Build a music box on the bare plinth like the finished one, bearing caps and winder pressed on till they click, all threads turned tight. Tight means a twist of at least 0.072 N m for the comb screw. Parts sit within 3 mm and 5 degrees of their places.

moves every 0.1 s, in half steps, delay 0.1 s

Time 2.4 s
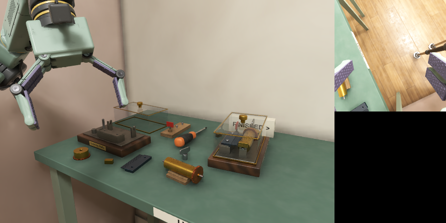C516 R468525338528589463412508453120e390513413

hold
B501498500
B502494500
B505488500
B507482500
B509476500
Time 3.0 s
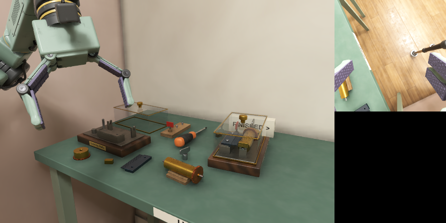C516 R471525338528589463412509453120e393513413

B511470500
B513467500
B514463500
B515460500
B516459500
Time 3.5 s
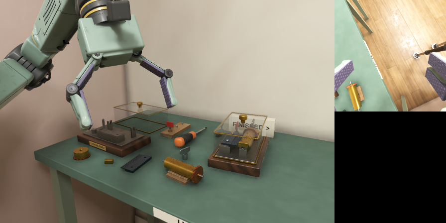C516 R490525335528589463412508453120e410513411

B516459500
B516459500
B516459500
B515461500
B514463500
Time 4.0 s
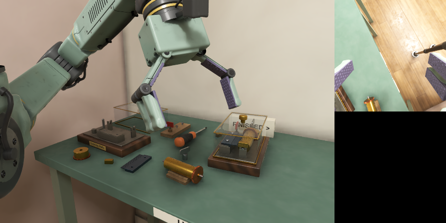C516 R513525332528589463412508453120e433513408

B513467500
B511472500
B508478500
B506483500
B504489500
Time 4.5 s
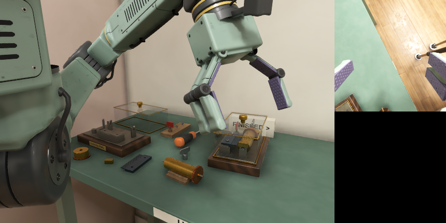C516 R530525330528589463412508453120e451513405

B502495500
hold
hold
hold
hold
R491502512503494503460
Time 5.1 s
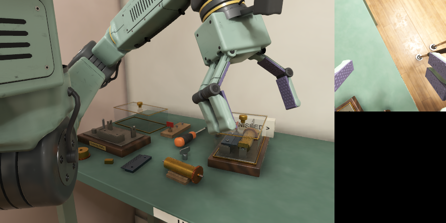C516 R532525330528589463412508453120e454513405

R479502526504484507460
R461506548510470511460
R445508569513458514460
R436510581515450514460
R431512584515446514461
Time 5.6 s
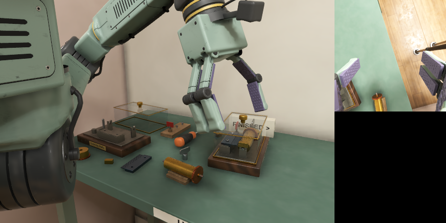C516 R522527342528593477426506433094e435508401

R427514585514444512500
R424514586514442510500
R425514582513444507500
R423514582511444505500
R422516579512444501500e387494418
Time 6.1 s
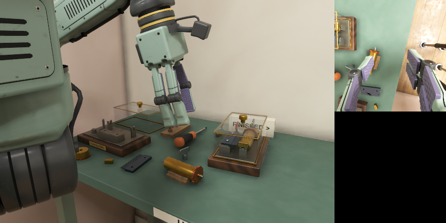C516 R502530364525597502469511406060e407509389

R419518576511444499500e390494406
R417518576509442496500
R417518574508444494500
R416522571508444492500
R415522567507446489500
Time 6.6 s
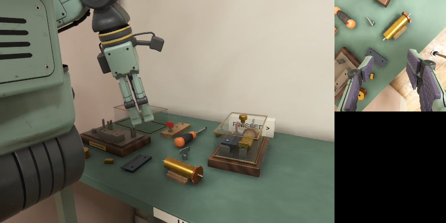C516 R483535382522595521515518403060e386512370

R413526567505446489500
R414528563505448487500
R412532562504446484500
R413534558504448484500
R411540556502448484500
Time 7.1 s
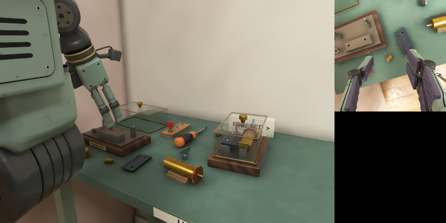C516 R459542399519592535562516423060e372527350

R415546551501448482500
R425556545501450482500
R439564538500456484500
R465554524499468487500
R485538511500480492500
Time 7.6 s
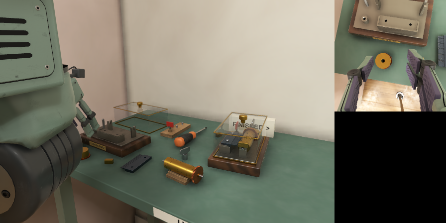C516 R437557413516589544592502462060e368545331

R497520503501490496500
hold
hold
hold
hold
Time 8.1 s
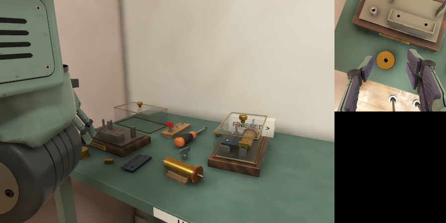C516 R436560413515588545595500468060e368547330

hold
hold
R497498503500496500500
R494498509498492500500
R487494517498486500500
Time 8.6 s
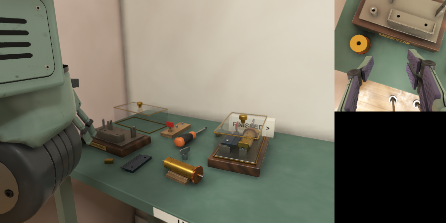C516 R435560414514588545595500470060e368547331

R481492526500480502500
R476492531500474502500
R473494534500470500500
R473500532500472500500
R479506528502476500500
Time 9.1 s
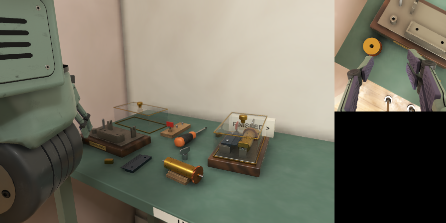C516 R430559421504589546600500491060e368541336

R487508517502482500500
R494508507502490500500
R498506501
hold
hold
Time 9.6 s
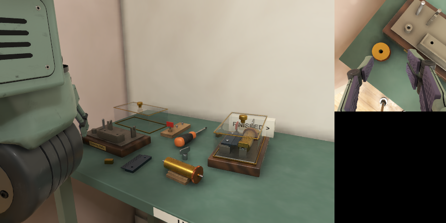C516 R427560424499588547600500502060e369541337

R494512507
R489522512
R488528515
R488528515
R486528515
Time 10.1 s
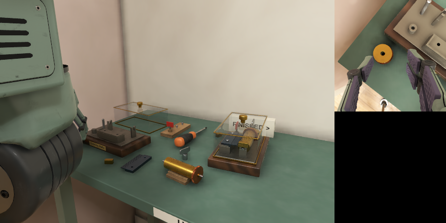C516 R425564426499588547600500502060e369544336

R486528513
R486526513
R488524514
R492514508
R497506503
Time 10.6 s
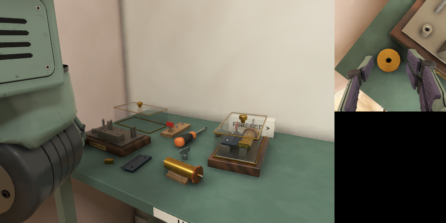C516 R422571430499588547600500502060e369548335

hold
R502502500500500500460
R502502500500500500460
R502502500500500500460
R500502502500498502460
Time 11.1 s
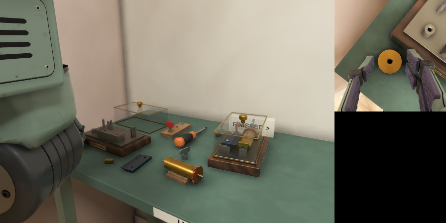C516 R422572431499588547600500502051e369548335

R500500502500500500460
R500500500500500500490
R500500500500500500490
R500500500500500500490
R500496500
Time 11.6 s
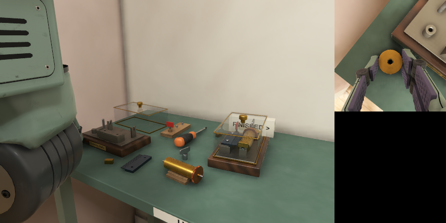C516 R421572431499588547600500502040e369548335

R500482500
R500468500
R500474498
hold
hold
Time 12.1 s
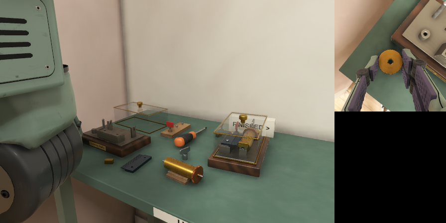C516 R422568431499588547600500502040e369546336

hold
R500488502498496500500
R503474505498490500500
R512454518498482500500
R521444532500474500500
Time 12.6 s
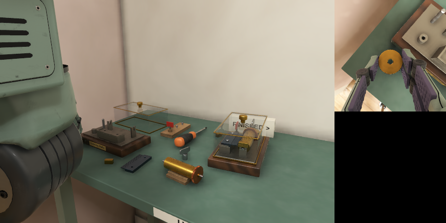C516 R422564431497589546600500507040e369543338

R530444551500468500500
R541450564500466500500
R548460572500466500500e547418592
R550470572502466500500e554422586
R544484569502468500500
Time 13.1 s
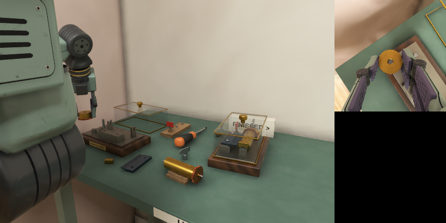C516 R432551447484589542593500536040e377526360

R540500564504470501500
R528512544503478503500
R515516522501486502500
R504512507
hold
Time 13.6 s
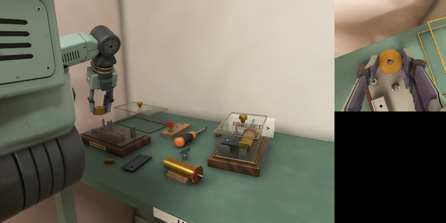C516 R439553459474588539584500555040e390519376

hold
hold
R507502489e496486493
R514504479e493470486
R517506475e495476488
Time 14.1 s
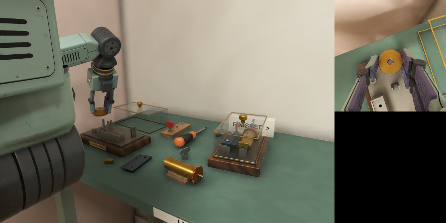C516 R441553457474588539584500555040e389516375

R516506477500500500500
R512504486
R503500495
hold
hold
R500504500
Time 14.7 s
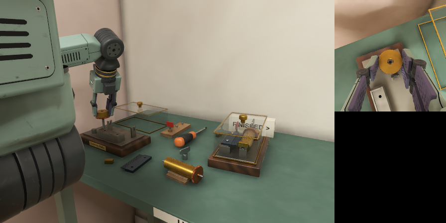C516 R443554454474588539584500555040e389515374

R500508500
R500512498
R500512498
R500520500
R500528500
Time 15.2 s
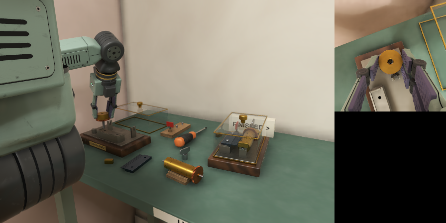C516 R443556453474588539584500555040e388516374

R500532500
R500530500
R500524500
R500514500
R500506500
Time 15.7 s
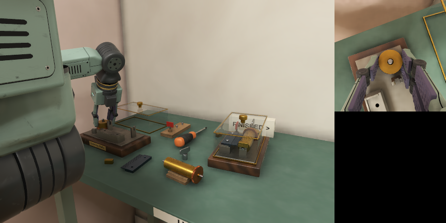C516 R443564454474588539584500555040e388520374

hold
hold
R500502500500500500510
hold
hold
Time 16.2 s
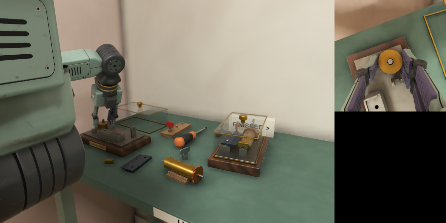C516 R443565454474588539584500555045e388521374

hold
R500492500
R500480500
R503466497500500498495
R506454493501500496500
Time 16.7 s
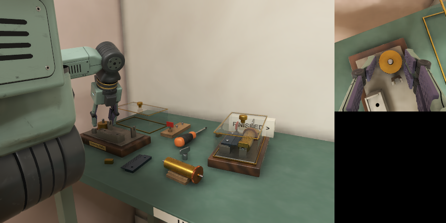C516 R443562453474588539584500555050e388520374

R522456479505500489500
R547468452507500479500
R564482434508498475500
R573488426506498475500
R576494422504498476500
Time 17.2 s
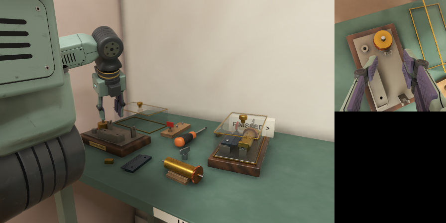C516 R454554442488589544582484555045e385519371

R576498420502496478500
R577502418497496481500
R577502418493494486500e521478522
R576504420492494490500e531452524
R577504418489492493500
